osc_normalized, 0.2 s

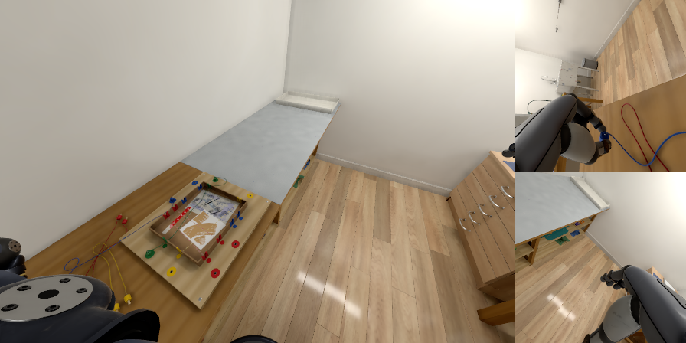R 460 -309 1279, 0 0 -100, 100 0 0, 96, tips 15 -12 123, 21 106 124, 4 106 125, -13 107 122, -28 104 102. L 20 556 863, 15 -51 -85, 92 38 -6, 4, tips 14 -32 125, 16 -58 126, 7 -45 64, -10 -41 57, -21 -41 52. Base. Head 20 40. Camera 130 29 1444, 72 26 -64, 34 -94 0

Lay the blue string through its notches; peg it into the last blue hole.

[0.000, 0.000, 0.000, 0.000, 0.000, 0.000, -1.00, 0.000, 0.000, 0.000, 0.000, 0.000, 0.000, 0.000, 0.000, 0.000, 0.000, 0.000, 0.000, 0.000, 0.000, 0.000, 0.027, 0.003, 0.043, 0.092, 0.072, 0.184, 1.00, 0.000, 0.000, 0.000, 0.000, 0.000, 0.000, 0.000, 0.001, -0.006, 0.002, -0.011, -0.005, -0.003, -0.006, -0.008, 0.000, 0.000, 0.000, 0.000, 0.000]
